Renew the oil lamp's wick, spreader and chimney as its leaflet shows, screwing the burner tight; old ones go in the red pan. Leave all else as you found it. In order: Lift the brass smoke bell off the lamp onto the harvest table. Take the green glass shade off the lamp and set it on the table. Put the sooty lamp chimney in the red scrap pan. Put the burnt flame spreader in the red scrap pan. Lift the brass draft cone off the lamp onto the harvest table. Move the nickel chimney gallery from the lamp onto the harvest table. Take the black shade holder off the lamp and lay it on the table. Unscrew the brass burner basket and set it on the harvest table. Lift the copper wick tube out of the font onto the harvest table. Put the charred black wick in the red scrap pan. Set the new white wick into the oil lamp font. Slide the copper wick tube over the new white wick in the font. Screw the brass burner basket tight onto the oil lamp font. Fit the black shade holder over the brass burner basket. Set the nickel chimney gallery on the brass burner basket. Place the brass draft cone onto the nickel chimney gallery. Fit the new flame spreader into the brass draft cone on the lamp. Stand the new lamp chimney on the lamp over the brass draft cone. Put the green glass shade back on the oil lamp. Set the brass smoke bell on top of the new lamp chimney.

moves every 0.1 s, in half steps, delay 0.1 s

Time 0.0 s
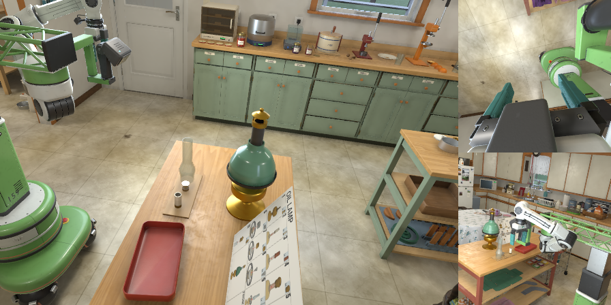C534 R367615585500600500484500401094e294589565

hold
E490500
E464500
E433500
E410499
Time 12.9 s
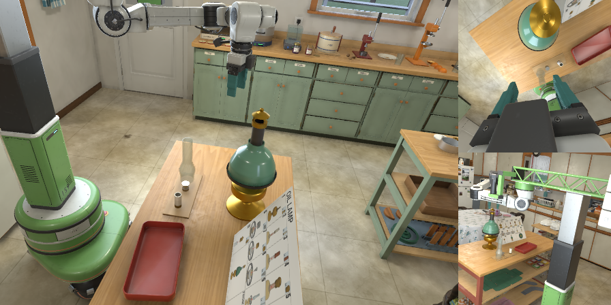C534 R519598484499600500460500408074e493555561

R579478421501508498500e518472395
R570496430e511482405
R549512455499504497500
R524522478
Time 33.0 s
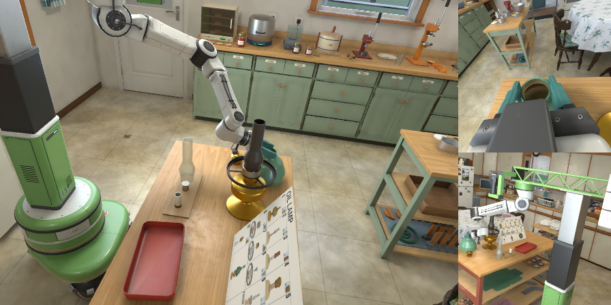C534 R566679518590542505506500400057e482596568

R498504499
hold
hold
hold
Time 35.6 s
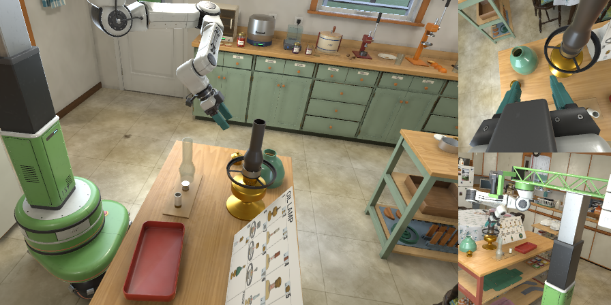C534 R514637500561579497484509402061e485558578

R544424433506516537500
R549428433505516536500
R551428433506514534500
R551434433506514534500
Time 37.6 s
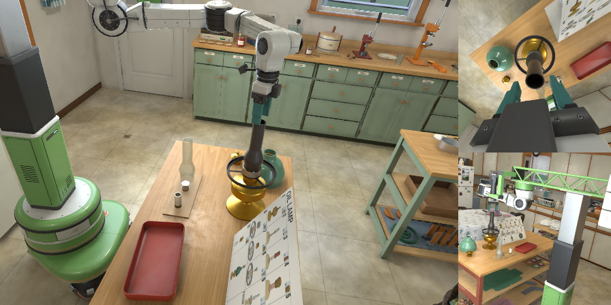C534 R538615467500600500455501411061e497553538

R498540499e500516500
R500530500e501516503
R500520500e499510502
hold
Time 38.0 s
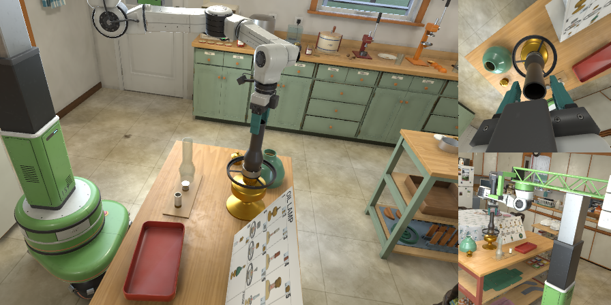C534 R538623467500600500455500411061e498557538

hold
R500494500498500499500
R500500500500500500475
hold
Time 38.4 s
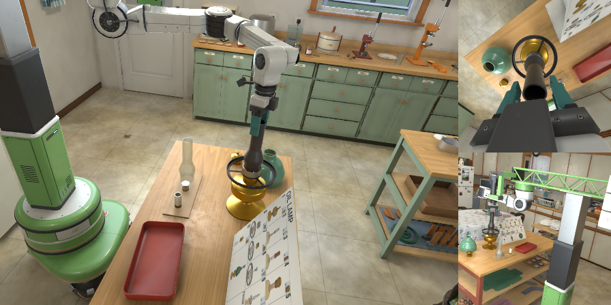C534 R537624467500600500455500411061e498557539

R500498500500500500500
hold
hold
hold
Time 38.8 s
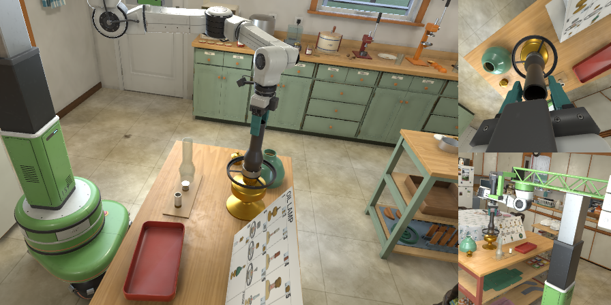C534 R538624467500600500455500411051e498557538

hold
hold
R500500500500500500493
R500500500500500500504
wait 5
R498484499
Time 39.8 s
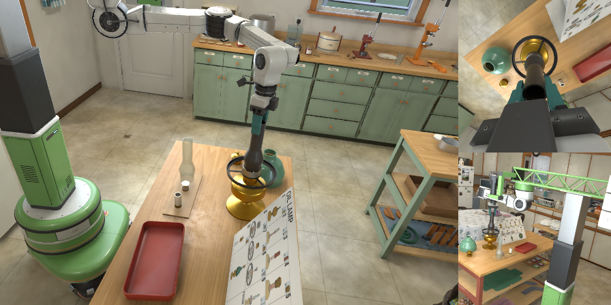C534 R538624467500600500455500411042e498557538

R498466499
R500442500
R498430499
R488440488
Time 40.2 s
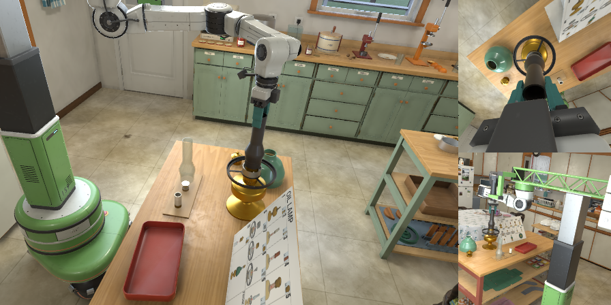C534 R538616467500600500455500411042e498554539

R474464472e498476486
R453490450e500486473
R439510434e502500461
R432524424e501508452
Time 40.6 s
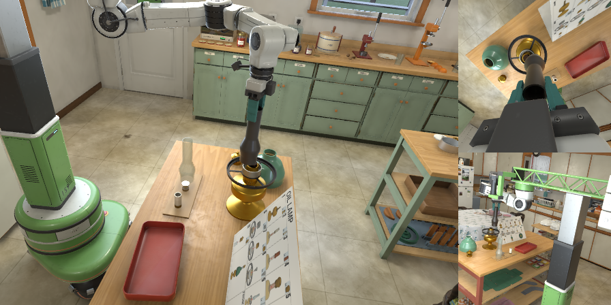C534 R530610459501600500455500411042e497549535

R431528424e501516447
R429532423e499514444
R431534424
R432534424
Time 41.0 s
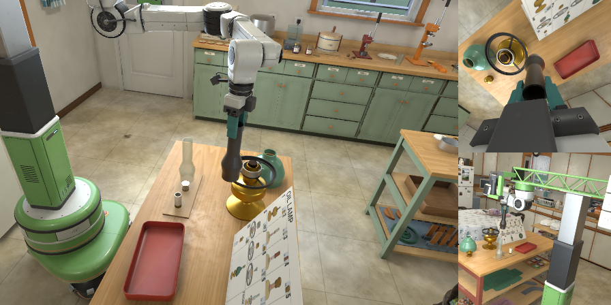C534 R515617442500600500455500411042e497552524

R430534425
R430534425
R432536426e483518429
R432538426e479518425
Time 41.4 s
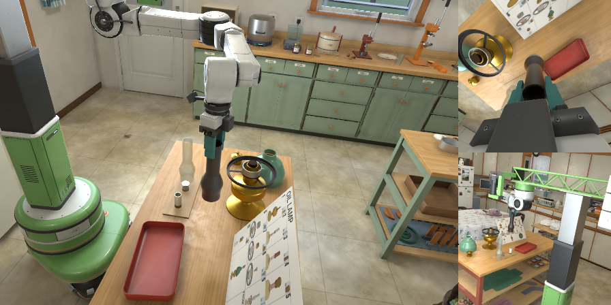C534 R499626424500600500455501411042e494558505

R434538425e476524426
R433540427e471526423
R433542427e466528425
R435544428e460528422
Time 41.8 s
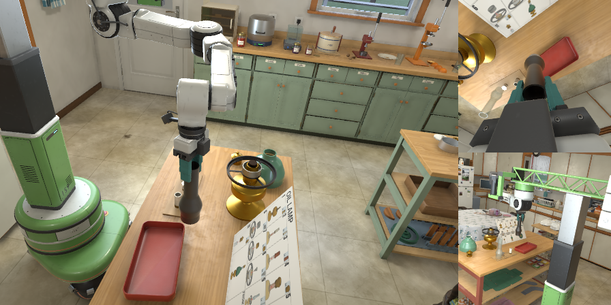C534 R486634410500600501455501411042e490562493

R434548430e456530427
R437552433e451532427
R439556434
R448560443
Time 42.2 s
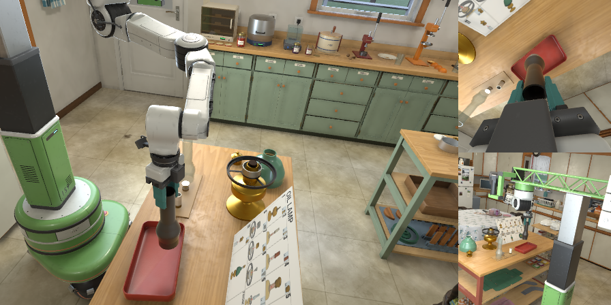C534 R473645395500600501455501411042e480568477

R458562455
R476552472
R488538488
R497518496
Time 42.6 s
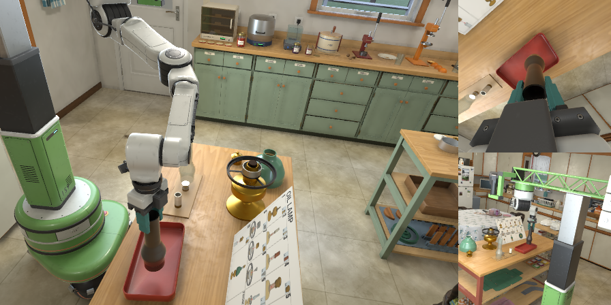C534 R465657386500600500455501411042e470577466

hold
R500498500
hold
hold
R500502500
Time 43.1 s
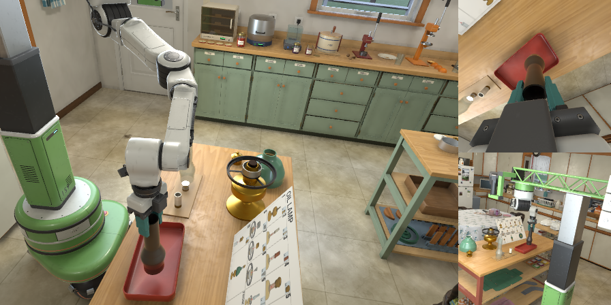C534 R465659386501600500455500411042e469579465

R500510500
R500522500
R497530501
R497536501
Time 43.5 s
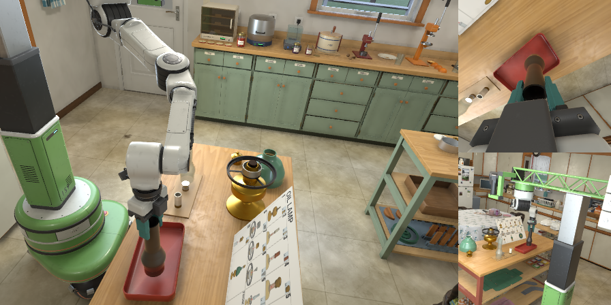C534 R465663386500600500455500411042e468581465

R500534500e488516496
R502526501e491508496
R500516500500500500520
hold
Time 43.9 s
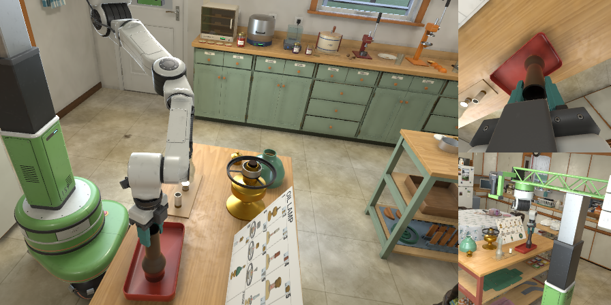C534 R465669386500600500455500411042e466584464

hold
hold
hold
hold
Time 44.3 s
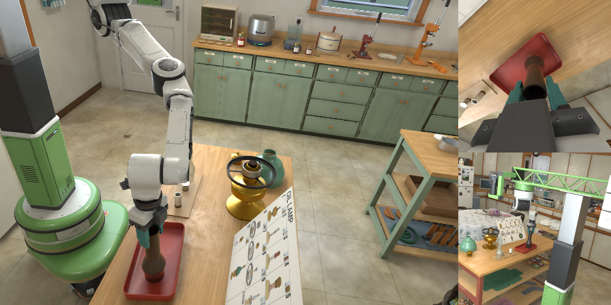C534 R465670386500600500455500411056e465584464

R500500500
hold
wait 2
R500482500
R499462502500500500483
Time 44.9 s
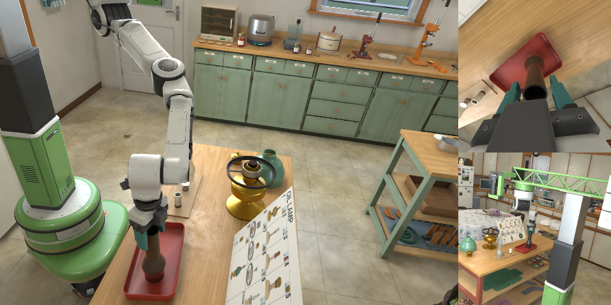C534 R465670386500600500455500411062e465585464

R505432504
R510416512
R531420533e549448540
R551440559e561456561
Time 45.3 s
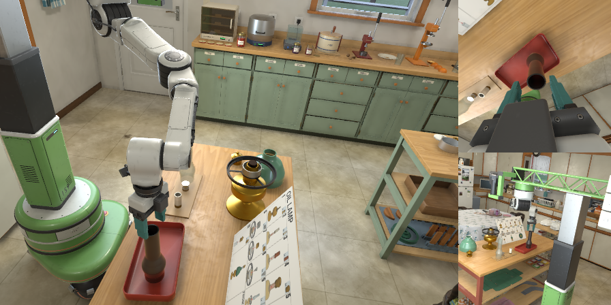C534 R466657387501600500455500411055e470578467

R568460574e564472578
R572474580e559482580
R573486583e551488581
R575490584e545488580
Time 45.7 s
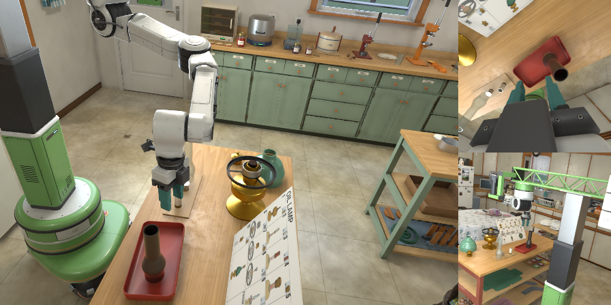C534 R479647401501600500455500411045e483570482

R576494582e539490584
R576496582e533494578
R575500584e527498580
R575502584e523498580
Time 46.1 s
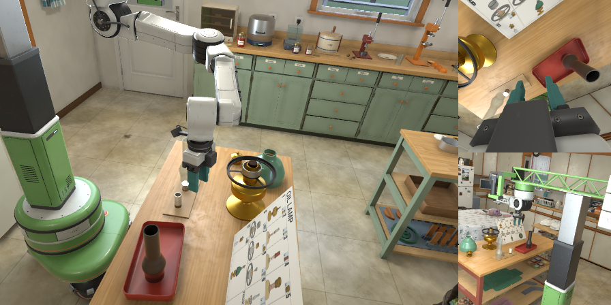C534 R495646419500600500455500411045e492568500

R573502583e518500576
R574502581e514498571
R576504582e510500565
R575506584e507502568
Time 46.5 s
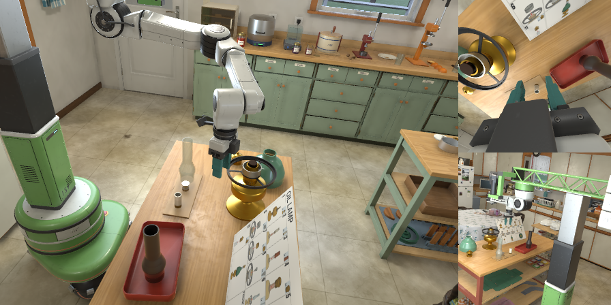C534 R511646437500600500455500411045e497568516

R573508583e504504564
R574510581e501506556
R569514576e499510547
R562520568e498512537
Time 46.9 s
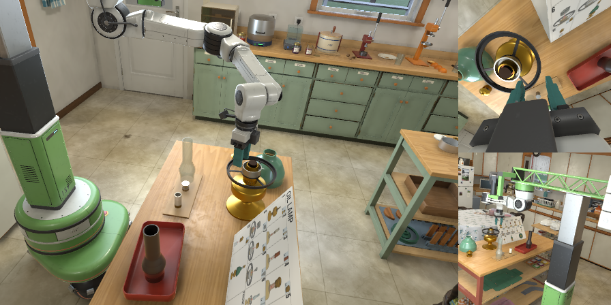C534 R527648455500600500455500411045e498569530

R543522548
R524520528
R510514512
hold
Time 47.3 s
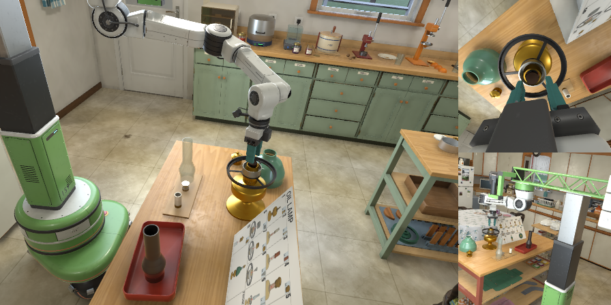C534 R537653466500600500455500411045e497573535

R500498500
hold
R500500500
R500504500
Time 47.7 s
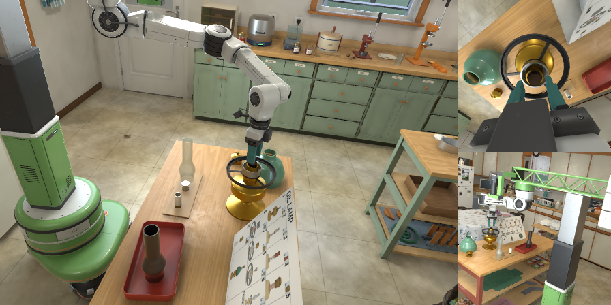C534 R538653467500600500455500411045e497572535

R500510500
R500520500
R498526499
R498522499
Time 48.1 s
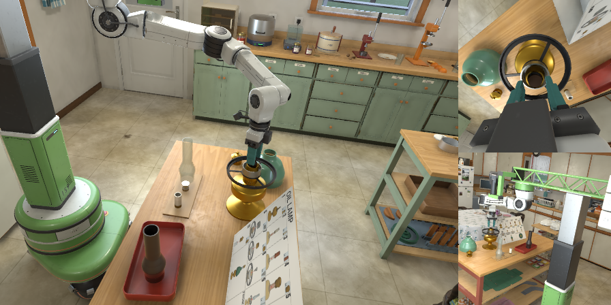C534 R538656467500600500455500411045e497574535

R500516500
hold
hold
R499498502500500500481
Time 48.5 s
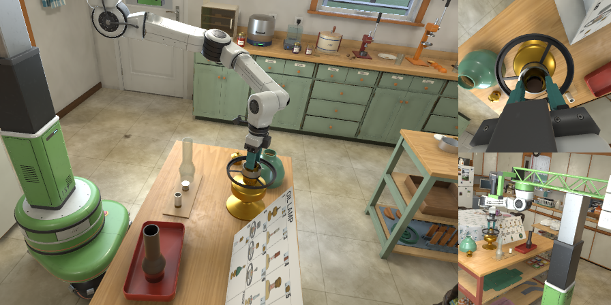C534 R538659466500600500455500411045e497577534

hold
R500500500
hold
hold
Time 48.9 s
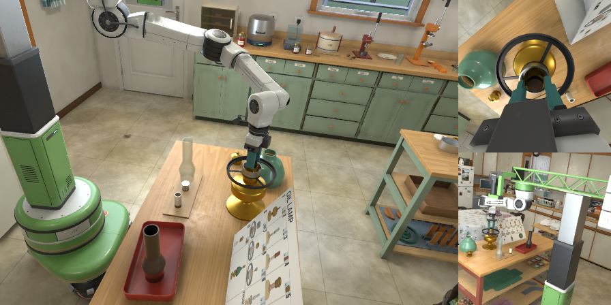C534 R538659467500600500455500411035e497576534

R498498499500500500493
hold
hold
hold
R500484500
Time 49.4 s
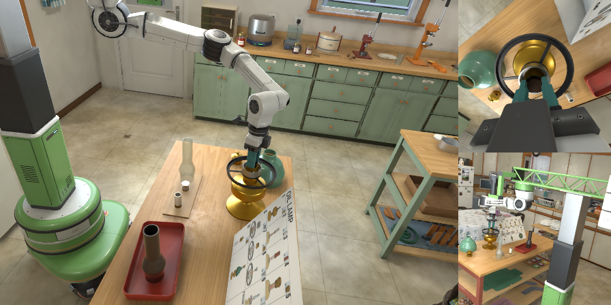C534 R538659466500600500455500411030e497576534

R500466500
R500446500e504464511
R495438497e505458507
R475456483
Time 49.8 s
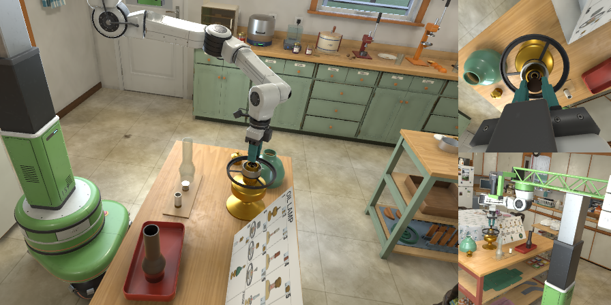C534 R538651466500600500455500411030e497572535

R452486465
R433512451
R421526443
R417534442e499514462
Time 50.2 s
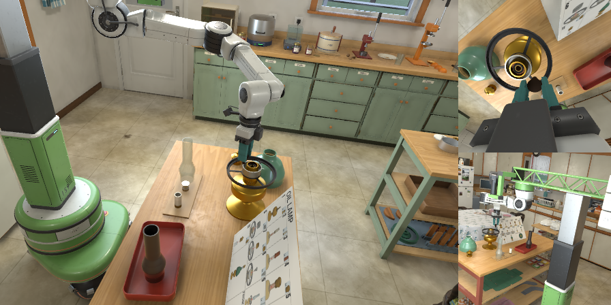C534 R526649458500600500455500411030e498569534

R418538440e497512461
R419540442e495520455
R419540442e493524452
R421540443e491522446
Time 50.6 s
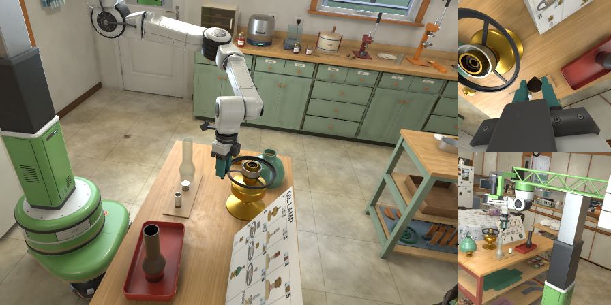C534 R509658446500600500455500411030e497573525

R419544442
R420546445
R423546444
R425548445e477530438
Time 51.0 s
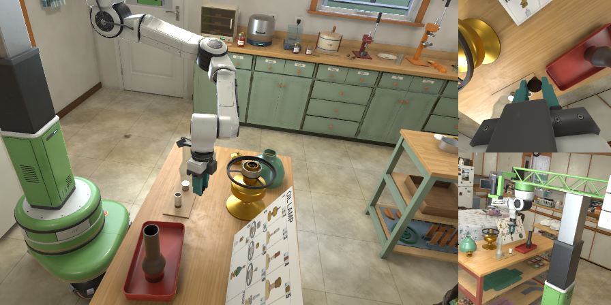C534 R492668434500600500455501411030e494579512

R426552446e473530438
R427556449e467538439
R430562452e462542441
R442566458e461542447
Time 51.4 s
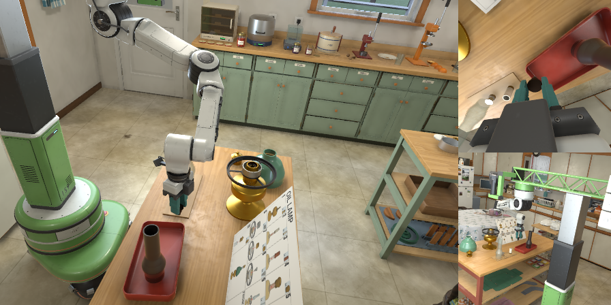C534 R476680422500600500455500411030e488587498

R454566466e463540457
R472554480e471534472
R487538491e481524488
R496518498e493510496
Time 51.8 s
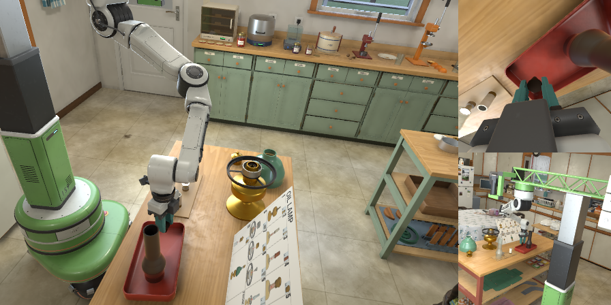C534 R468692416500600500455501411030e480595488

hold
R500498500
hold
R500500500
R500504500
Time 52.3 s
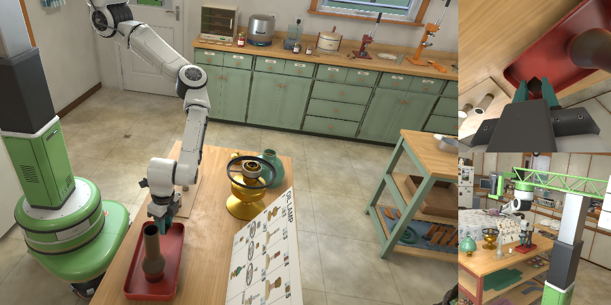C534 R467694416500600500455500411030e479597488

R500512500
R500522500
R500532500
R500536500
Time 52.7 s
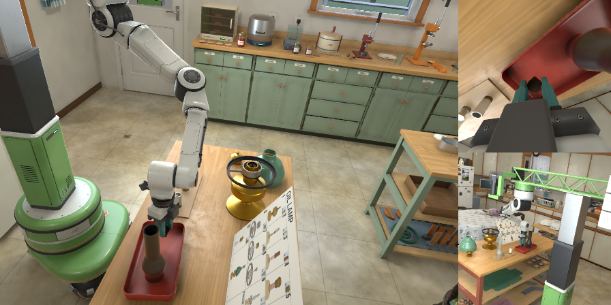C534 R467698416500600500455500411030e478599487

R500536500
R499526502
R500516500498500499515
hold
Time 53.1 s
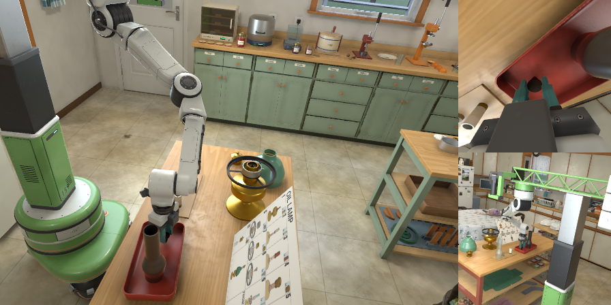C534 R467704416500600500455500411030e475603487

hold
hold
hold
hold
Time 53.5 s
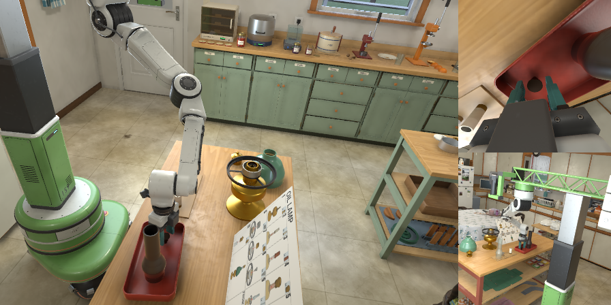C534 R467705416500600500455500411045e475604487

hold
R500500500
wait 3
R500482500
R501462503500500500515e519474507
R515438510e533458519
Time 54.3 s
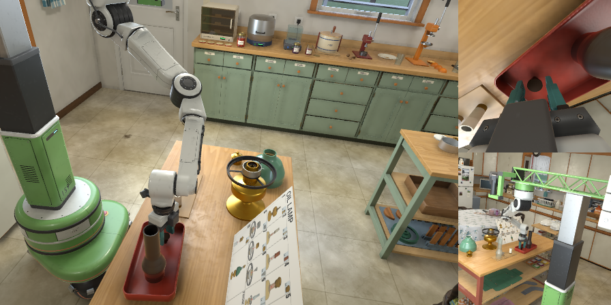C534 R467704416500600500455500411045e475603487

R528420520e544450533
R546416534e548448548
R559424543e546450556
R567430549e542454561
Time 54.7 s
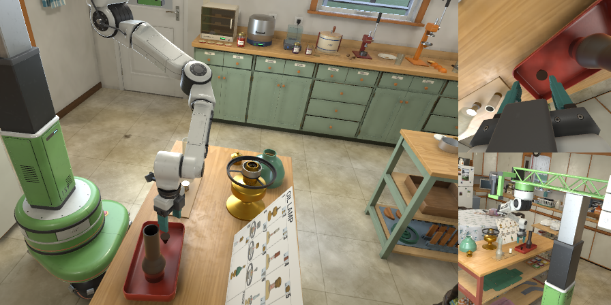C534 R473688420501600499455500411060e484593494

R570436552e536458562
R575440552e531462564
R576444553e525466562
R575444555e522466560
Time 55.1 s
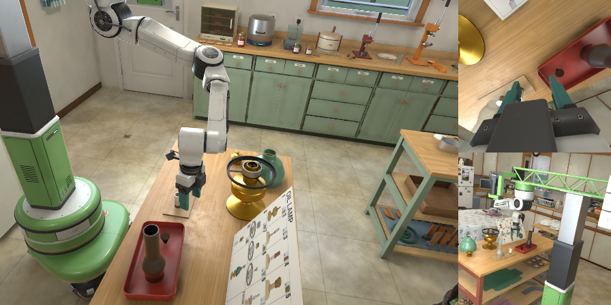C534 R488674431501600499455500411060e492584507

R577446556e518464558
R577450556e514470558
R579452557e510474556
R581454558e508474553
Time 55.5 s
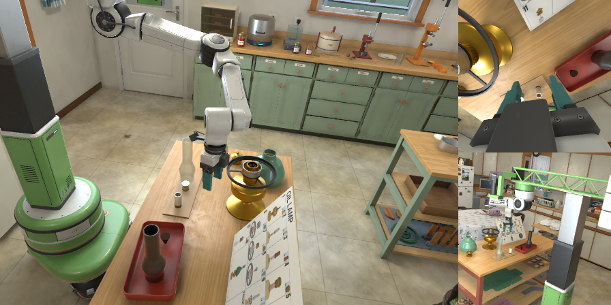C534 R507661444500600499455500411060e497575524

R582456560e506474547
R583460558e504476542
R583468558e502486532
R579484557e499496529
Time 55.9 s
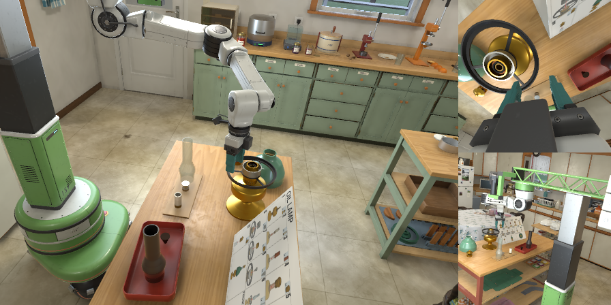C534 R523653456500600499455499411060e498571531

R568502551e499506520
R546520534e498516508
R522526515e498518495
R505520503e498510495
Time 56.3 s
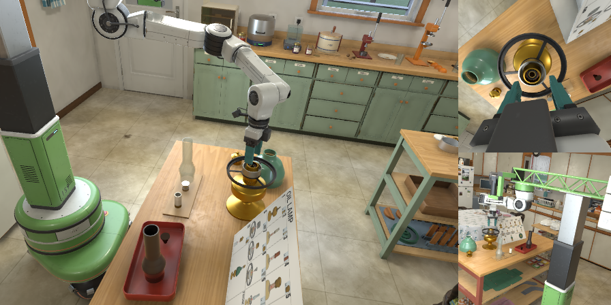C534 R537653466500600499455499411060e497572535

hold
hold
hold
R497504501
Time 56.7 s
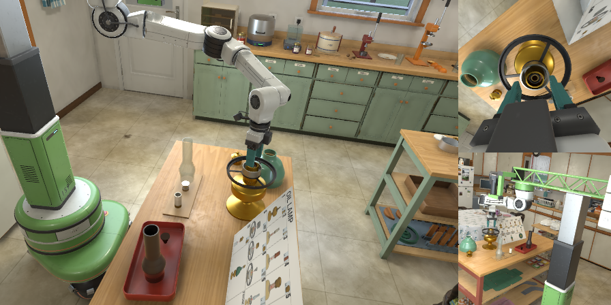C534 R538656467500600500455500411060e497574535

R497510501
R498520499
R500526500
R500524500
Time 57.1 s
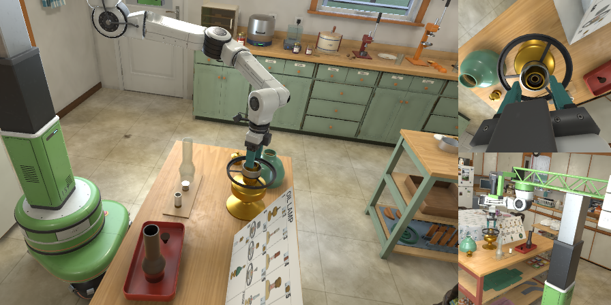C534 R538658467500600500455500411060e497575534

R500514500
hold
hold
R500500500502500501479
